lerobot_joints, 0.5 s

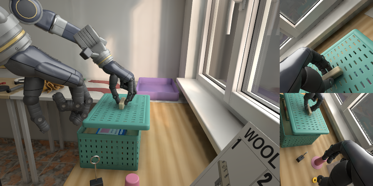R joints 78 55 -74 119 73 -82 -14, 402 -220 252, 0 0 -100, 71 71 0, 38, tips 15 20 124, 24 73 126, 7 73 125, -10 40 66, -22 39 60. L joints 36 64 -94 110 27 -84 74, 472 76 188, 2 1 -100, -100 1 -2, 12, tips 15 -31 124, 24 -58 125, 6 -58 125, -10 -41 57, -21 -39 53. Torso joints 647. Base. Camera 560 -504 403, -5 95 -30, 100 6 2
{"right_j1.pos": 78.2, "right_j2.pos": 55.1, "right_j3.pos": -74.3, "right_j4.pos": 118.9, "right_j5.pos": 73.1, "right_j6.pos": -82.3, "right_j7.pos": -14.1, "right_grip.pos": 39, "right_thumb_x.pos": 15.1, "right_thumb_y.pos": 20.3, "right_thumb_z.pos": 124.5, "right_index_x.pos": 24.0, "right_index_y.pos": 73.2, "right_index_z.pos": 125.7, "right_middle_x.pos": 6.5, "right_middle_y.pos": 72.9, "right_middle_z.pos": 125.3, "right_ring_x.pos": -10.2, "right_ring_y.pos": 40.1, "right_ring_z.pos": 65.7, "right_little_x.pos": -21.6, "right_little_y.pos": 38.8, "right_little_z.pos": 59.7, "left_j1.pos": 35.5, "left_j2.pos": 64.1, "left_j3.pos": -94.2, "left_j4.pos": 110.1, "left_j5.pos": 27.2, "left_j6.pos": -84.4, "left_j7.pos": 74.2, "left_grip.pos": 12, "left_thumb_x.pos": 15.4, "left_thumb_y.pos": -31.2, "left_thumb_z.pos": 123.8, "left_index_x.pos": 23.8, "left_index_y.pos": -57.9, "left_index_z.pos": 125.3, "left_middle_x.pos": 5.8, "left_middle_y.pos": -57.9, "left_middle_z.pos": 125.5, "left_ring_x.pos": -10.3, "left_ring_y.pos": -41.4, "left_ring_z.pos": 57.3, "left_little_x.pos": -21.0, "left_little_y.pos": -39.3, "left_little_z.pos": 53.2, "t1.pos": 647.3, "forward.pos": 0.0, "left.pos": 0.0, "turn_left.pos": 0.0}

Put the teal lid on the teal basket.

{"right_j1.pos": 78.2, "right_j2.pos": 55.1, "right_j3.pos": -74.3, "right_j4.pos": 118.9, "right_j5.pos": 73.1, "right_j6.pos": -82.3, "right_j7.pos": -14.1, "right_grip.pos": 39, "right_thumb_x.pos": 15.3, "right_thumb_y.pos": 20.4, "right_thumb_z.pos": 124.5, "right_index_x.pos": 24.0, "right_index_y.pos": 73.2, "right_index_z.pos": 125.6, "right_middle_x.pos": 6.5, "right_middle_y.pos": 72.8, "right_middle_z.pos": 125.2, "right_ring_x.pos": -10.3, "right_ring_y.pos": 39.8, "right_ring_z.pos": 65.8, "right_little_x.pos": -21.2, "right_little_y.pos": 38.9, "right_little_z.pos": 59.5, "left_j1.pos": 38.5, "left_j2.pos": 61.7, "left_j3.pos": -98.9, "left_j4.pos": 114.6, "left_j5.pos": 23.4, "left_j6.pos": -85.5, "left_j7.pos": 76.9, "left_grip.pos": 0, "left_thumb_x.pos": 16.3, "left_thumb_y.pos": -41.4, "left_thumb_z.pos": 120.5, "left_index_x.pos": 22.7, "left_index_y.pos": -52.1, "left_index_z.pos": 123.5, "left_middle_x.pos": 5.6, "left_middle_y.pos": -52.5, "left_middle_z.pos": 123.2, "left_ring_x.pos": -10.6, "left_ring_y.pos": -41.6, "left_ring_z.pos": 56.8, "left_little_x.pos": -20.5, "left_little_y.pos": -39.8, "left_little_z.pos": 53.3, "t1.pos": 647.4, "forward.pos": 0.0, "left.pos": 0.1, "turn_left.pos": 0.0}
